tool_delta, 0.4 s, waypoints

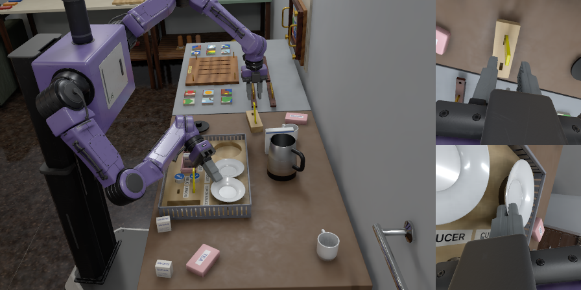R -46 868 1102, 51 59 -63, 37 -81 -46, 3. L 106 783 1514, 0 100 -1, -99 0 -10, 30. Base. Camera 937, -3 56 83, 100 5 0

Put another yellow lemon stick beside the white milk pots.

R500500500500500500497 L497495500500500500500 B500500500
